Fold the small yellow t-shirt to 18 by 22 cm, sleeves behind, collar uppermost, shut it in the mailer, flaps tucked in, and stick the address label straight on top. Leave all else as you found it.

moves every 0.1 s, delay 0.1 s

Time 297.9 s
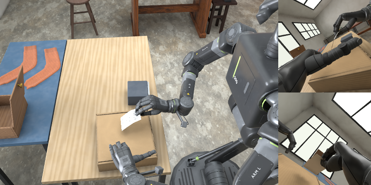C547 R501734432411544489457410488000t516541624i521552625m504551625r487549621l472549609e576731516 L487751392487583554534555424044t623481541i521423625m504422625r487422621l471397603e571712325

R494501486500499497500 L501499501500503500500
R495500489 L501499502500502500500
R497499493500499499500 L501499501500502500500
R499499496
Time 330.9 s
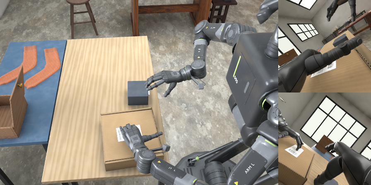C547 R525730464437576485426436481096t515488623i521606624m504606625r487607621l472603603e594705553 L496759420484584552533554423044t623481541i521423625m504423625r487421622l471397603e571717331

L500507500
L501508500
L501509500m500500501
L500510500m500502502
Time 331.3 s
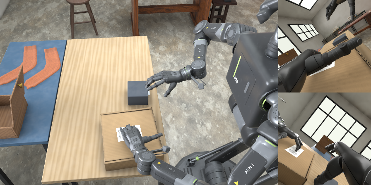C547 R525730464437576485426435481096t515488623i521606624m504606625r487607621l472603603e594705553 L496760420483583553532555423044t623481541i521423625m504421624r487421622l471397603e571719332

L500511500m500504503
Lm500507502
Lm499508502
hold
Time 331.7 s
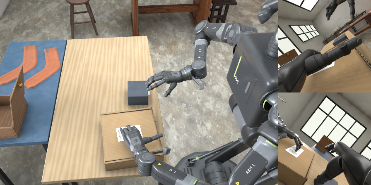C547 R526730464437576485426435481096t515488623i521606624m504606625r487607621l472603603e594705553 L496760420482582554532556424045t623481541i521423625m504420626r487421622l471397603e572719332

Lm499509501
Lm499510501
Lm499510500
Lm499510499
Lm500510498
Lm501509498
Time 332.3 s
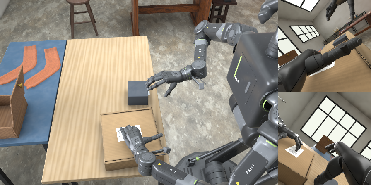C547 R526730464437576485426435481096t515488623i521606624m504606625r487607621l472603603e594705553 L496760420482582554531557424044t623481541i521423625m503423625r487421622l471397603e572719333

Lm501508498
Lm501508499
hold
Lm500509501
Lm500508502
L501509500m499508502
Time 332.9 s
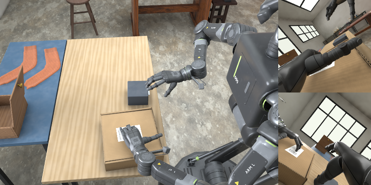C547 R525730464437576485426435481096t515488623i521606624m504606625r487607621l472603603e594705553 L496760420482582554532557424044t623481541i521423625m505422624r487421622l471397603e572719333

L501505500m499508502
L500501500m499508502
L500497500e498497498
L502495500m500505498
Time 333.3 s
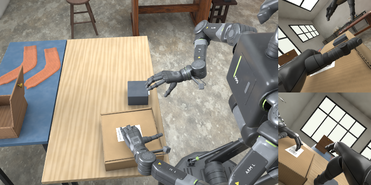C547 R525730464437576485426436481096t515488623i521606624m504606625r487607621l472603603e594705553 L496759420483583553532556423043t623481541i521423625m504423627r487421622l471397603e571718332

L506495501m500500497
L511495501m501493497
L518496502m501495499
L520499502
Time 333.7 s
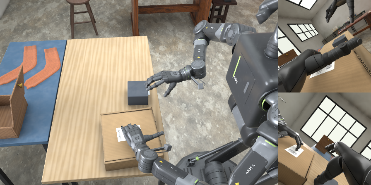C547 R525730464438577485426436481096t515488623i521606624m504606625r487607621l472603603e594705553 L499758420484584552533554423043t623481541i521423625m504423624r487421622l471397603e573717329

L518501502m500500501
L511503501
L506505500
L502507500
